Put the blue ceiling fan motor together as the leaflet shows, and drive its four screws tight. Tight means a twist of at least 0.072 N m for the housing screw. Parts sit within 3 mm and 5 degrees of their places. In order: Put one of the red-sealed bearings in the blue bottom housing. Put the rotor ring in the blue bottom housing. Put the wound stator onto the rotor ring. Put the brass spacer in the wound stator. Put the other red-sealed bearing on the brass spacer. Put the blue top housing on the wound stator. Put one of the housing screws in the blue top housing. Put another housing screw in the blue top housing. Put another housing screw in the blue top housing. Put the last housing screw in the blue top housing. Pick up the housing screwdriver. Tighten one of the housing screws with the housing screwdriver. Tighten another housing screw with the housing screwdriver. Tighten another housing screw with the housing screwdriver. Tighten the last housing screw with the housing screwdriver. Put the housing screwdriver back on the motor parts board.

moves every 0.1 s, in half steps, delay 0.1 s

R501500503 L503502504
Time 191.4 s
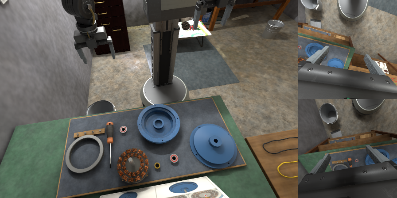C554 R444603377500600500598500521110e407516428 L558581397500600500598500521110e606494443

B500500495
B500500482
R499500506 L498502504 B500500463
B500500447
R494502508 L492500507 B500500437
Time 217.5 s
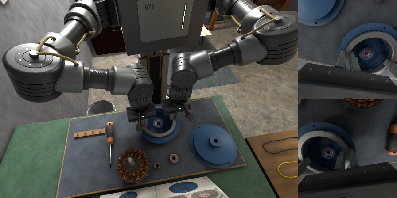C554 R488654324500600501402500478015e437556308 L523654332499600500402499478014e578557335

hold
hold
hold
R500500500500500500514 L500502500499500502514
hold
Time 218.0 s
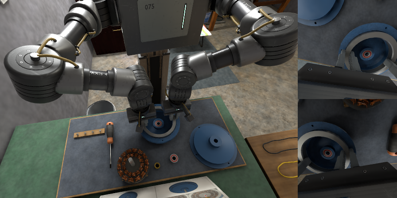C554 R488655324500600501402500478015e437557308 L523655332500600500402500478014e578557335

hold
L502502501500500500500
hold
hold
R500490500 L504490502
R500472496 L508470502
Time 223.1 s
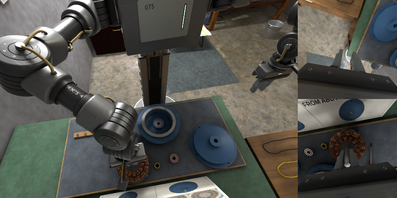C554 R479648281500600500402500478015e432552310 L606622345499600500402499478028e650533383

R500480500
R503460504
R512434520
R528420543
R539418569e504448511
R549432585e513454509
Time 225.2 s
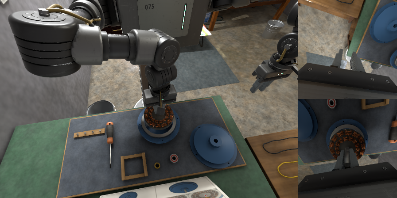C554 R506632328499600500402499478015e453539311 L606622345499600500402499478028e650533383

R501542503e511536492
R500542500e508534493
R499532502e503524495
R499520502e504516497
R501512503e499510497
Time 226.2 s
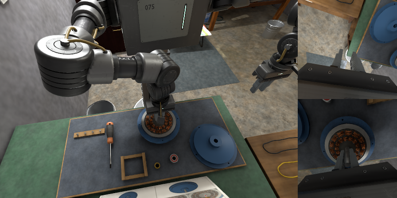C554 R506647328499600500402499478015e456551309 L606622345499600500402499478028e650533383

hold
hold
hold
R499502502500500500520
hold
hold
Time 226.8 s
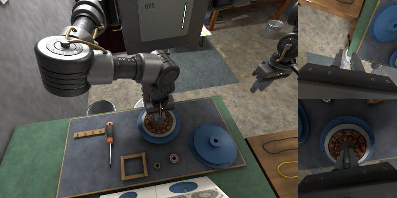C554 R506647328500600499402499478015e455551309 L606622345499600500402499478028e650532382

hold
hold
R500500500
R500490500
R500472500e496472504
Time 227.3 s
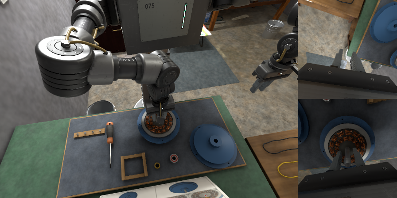C554 R506647328499600500402499478035e456552309 L606622345499600500402499478028e650532382

R500446500e489448508
R500420500
R498414490502494501500
R496428471503482499500
R497460445503466499500
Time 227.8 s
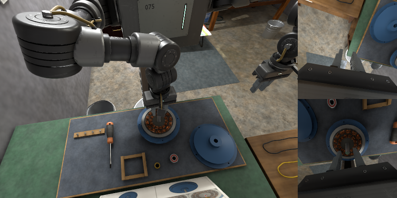C554 R506632327499600500403499476035e453540311 L606622345499600500402499478028e650533383

R495494417501450498500
R493526402500440500500
R493546398500436500500e499526493
R493558402500436500500e511530492
R492562404498436499500
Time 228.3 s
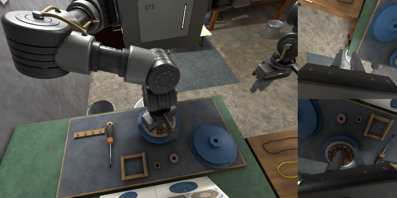C554 R505634306500600501422501437035e449540311 L606622345499600500402499478028e650533383

R493562407498436499500
R492562409498438499500
R494554419498444499500
R496542437498458499500
R499526462497472501500
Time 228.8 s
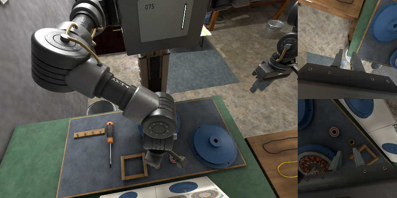C554 R503648285500600501462501408035e454548309 L606622345500600500402499478028e650533383

R499512484
hold
hold
hold
R501516498
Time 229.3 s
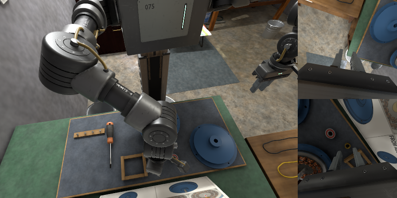C554 R503650282499600500470500405035e457550309 L606622345499600500402499478028e650533383

R501534498
R500552500
R498556499
R498548499
R500536500
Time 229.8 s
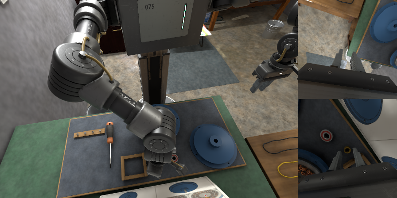C554 R503660282499600501470500405035e458556308 L606622345499600500402499478028e650533383

R499518502
R499506502
hold
R500500500
hold
R500500500500500500465
hold
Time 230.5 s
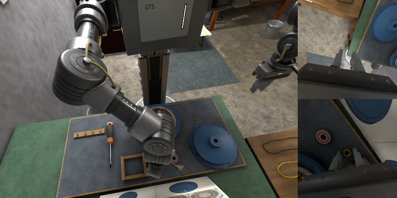C554 R503663282499600500470500405035e459560308 L606622345499600500402499478028e650533383

hold
hold
hold
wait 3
R500482500
R500460504
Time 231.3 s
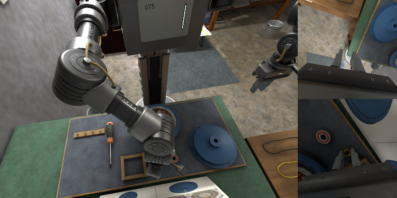C554 R503663282499600500470500405022e459560308 L606622345499600500402499478028e650533383

R501432521
R503418542501500498500
R503416564e471432508
R504422581e472434511
R504428589e476438512
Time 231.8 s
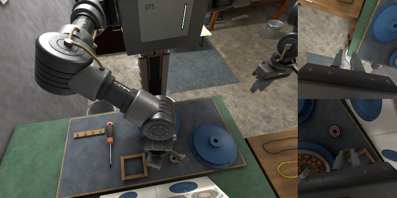C554 R504649288500600500470500405022e454549309 L606622345499600500402499478028e650533383

R505430592e482444513
R507430593e488446514
R506432595e494446517
R507446598
R506462599500500500500
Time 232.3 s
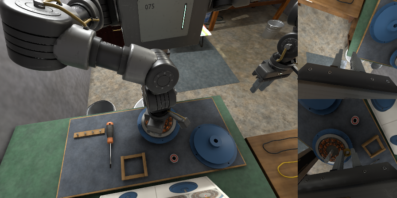C554 R505632310500600500470500405022e450534312 L606622345499600500402499478028e650533383

R506478586
R504490563
R503498535
hold
hold
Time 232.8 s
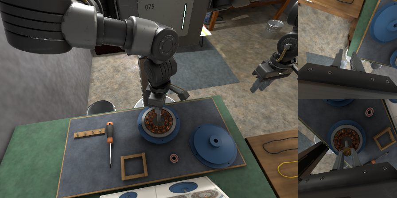C554 R506626328500600499470499405022e452530314 L606622345499600500402499478028e650533383

hold
R500516500
R500532500
R500538500
R498532499
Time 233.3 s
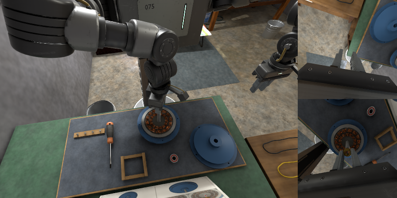C554 R506629328500600500470500405022e453532314 L606622345499600500402499478028e650533383

R498526499
R500528500
R499546502e512532490
R499566502e515548488
R500574500e513556487
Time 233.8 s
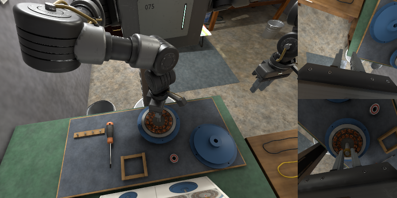C554 R506637328500600500470500405022e455538311 L606622345499600500402499478028e650533383

R500570500e513556488
R500552500
R500534500
hold
R499504502
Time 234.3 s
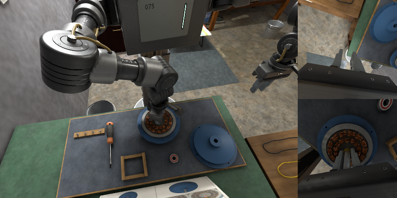C554 R506652328500600500470500405022e458550309 L606622345499600500402499478028e650532383

hold
hold
R500500500
R500500500500500500515
R500500500500500500509
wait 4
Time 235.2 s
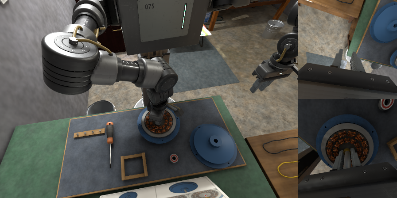C554 R506652328500600500470500405023e458550309 L606622345499600500402499478028e650533383

hold
hold
R500490500
R500472500
R500444500
R497416501
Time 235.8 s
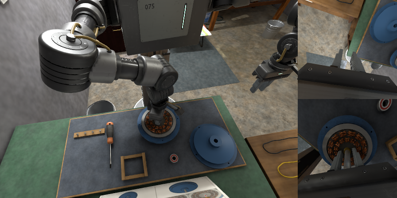C554 R506649328500600500470500405031e457549309 L606622345499600500402499478028e650533383

R500404496500500500517
R504404488
R513426466502500501500e490442520
R525458437
R532498415
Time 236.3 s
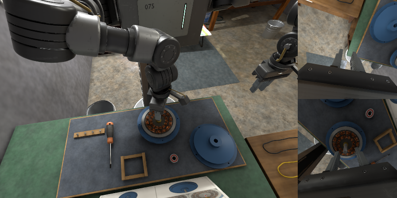C554 R507629324501600500470500405048e453533313 L606622345499600500402499478028e650533383

R534530405
R533552407
R532566413
R530572419
R531572421
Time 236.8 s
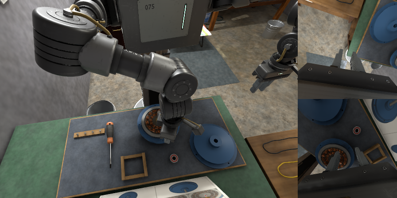C554 R515638302500600501470501405048e460540312 L606622345500600500402499478028e650533383

R527564429
R522550444
R514532464
R506516483
hold
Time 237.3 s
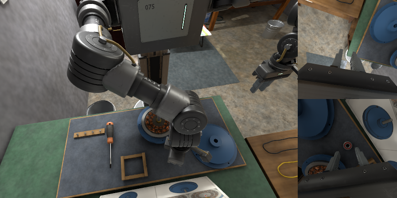C554 R521650289500600501470501405048e470551311 L606622345499600500402499478028e650533383

hold
hold
R500516500
R501534503
R501552503
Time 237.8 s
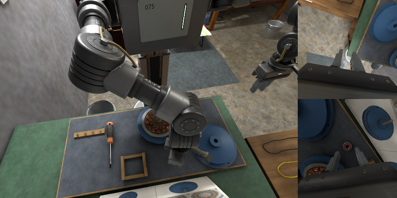C554 R521652289500600500470500405048e470552311 L606622345499600500402499478028e650533383

R500556500
R500550500
R500536500
R499518502
hold
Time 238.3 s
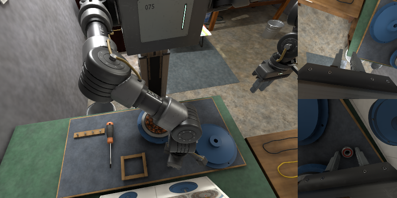C554 R521663289500600500470501405048e472561311 L606622345499600500402499478028e650533383

hold
hold
R500500500500500500460
R500500500500500500460
R500500500500500500460
R500500500500500500465
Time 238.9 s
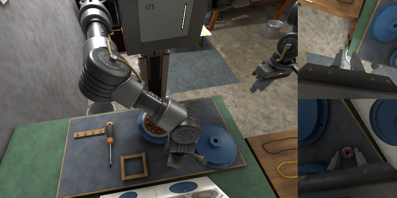C554 R521663289500600500470500405035e472561311 L606622345499600500402499478028e650533383

hold
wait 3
R499478502e497478501
R496454509e495456502
R488422528e473432500
R481406551499500502500e460426500
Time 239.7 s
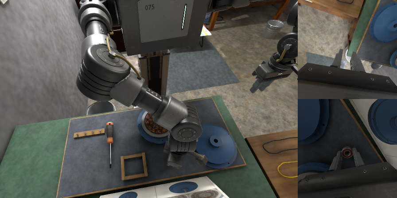C554 R521660289500600500470500405033e472558311 L606622345499600500402499478028e650533383

R474404570e452424503
R469408580
R466412586
R467416588
R463428596
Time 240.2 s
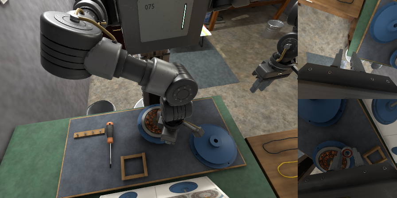C554 R514638305500600499470499405033e460540312 L606622345499600500402499478028e650533383

R461444599
R465466588
R474486570
R485496539e494488504
hold
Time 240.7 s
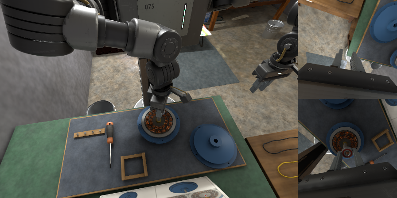C554 R506626326500600499470499405033e453530314 L606622345499600500402499478028e650533383

R499500502
hold
hold
R501516503
R503530504
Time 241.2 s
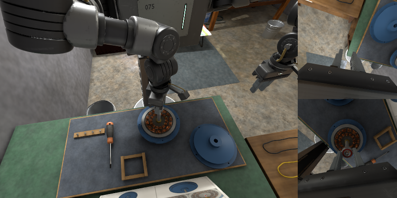C554 R506626328499600500470500405033e453529314 L606622345499600500402499478028e650533383

R502536501
R500530500
R500526500
R499526502
R500540500
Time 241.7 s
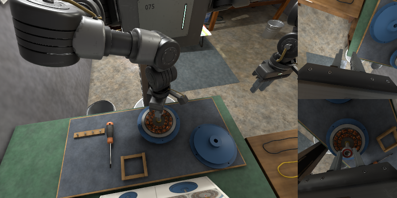C554 R506633328499600500470500405033e455535312 L606622345499600500402499478028e650533383

R499556502
R502564501
R500560500
R500546500
R499530502
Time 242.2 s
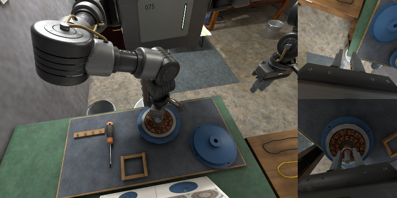C554 R506646328499600500470500405033e457546310 L606622345499600500402499478028e650533383

R501514503
hold
hold
R500500500500500500514
R500500500500500500511
